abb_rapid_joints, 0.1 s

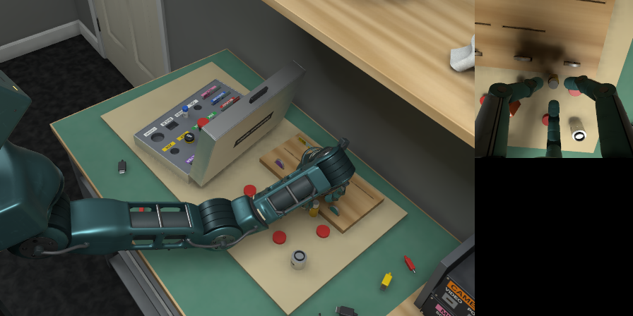R joints 18 63 61 48 -108 108, 667 -98 950, 17 4 -98, -29 -95 -9, 38, tips 0 -27 153, 23 13 152, -24 14 152. Torso joints 547. Base. Camera 92 -593 1900, 38 55 -75, 83 -55 1
MoveAbsJ [18.4,62.6,61.0,48.4,-107.9,107.9], vmax, fine, tool0;
g_MoveTo 37.8;
Set_thumb [0.0,-27.0,152.8];
Set_index [23.1,13.3,152.3];
Set_middle [-24.2,13.9,152.3];
Set_torso [546.5];
Set_base [0.0,0.0,0.0];

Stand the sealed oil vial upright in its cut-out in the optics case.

MoveAbsJ [18.3,62.4,61.0,48.1,-107.7,107.6], vmax, fine, tool0;
g_MoveTo 38.0;
Set_thumb [0.0,-26.4,152.9];
Set_index [23.2,13.5,152.3];
Set_middle [-23.6,14.2,152.2];
